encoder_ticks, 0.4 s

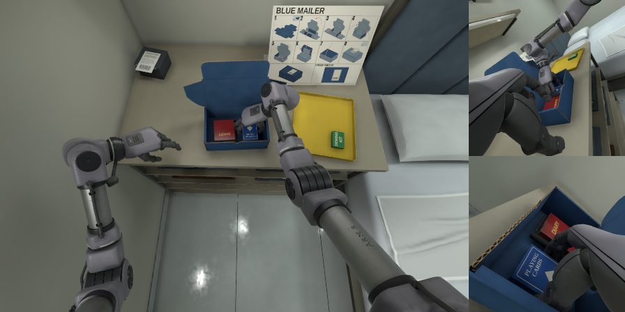R joints 44 -3 46 35 -84 -84, 608 -133 821, 1 1 -100, 11 99 1, 70, tips 15 3 124, 24 89 125, 5 88 125, -12 43 55, -28 40 51. L joints 15 15 113 66 -92 -46, 492 165 974, 11 -32 -94, -32 89 -34, 40, tips 15 -9 124, 24 -84 126, 5 -43 74, -11 -40 66, -27 -38 59. Torso joints 489. Base. Head -9 69. Camera 215 -9 1576, 36 -5 -93, -15 -99 0
2548,2012,2567,2447,1087,1095,70,15,3,124,24,89,125,5,88,125,-12,43,55,-28,40,51,2216,2217,3333,2804,1006,1530,40,15,-9,124,24,-84,126,5,-43,74,-11,-40,66,-27,-38,59,489,0,0,2048,1950,2830

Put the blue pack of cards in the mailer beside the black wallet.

2532,2007,2662,2433,1021,1144,72,15,3,124,24,89,125,5,92,126,-12,43,55,-27,39,51,2217,2216,3333,2803,1005,1530,40,15,-8,124,24,-84,126,5,-43,74,-12,-40,66,-27,-38,59,489,0,0,2048,1951,2830
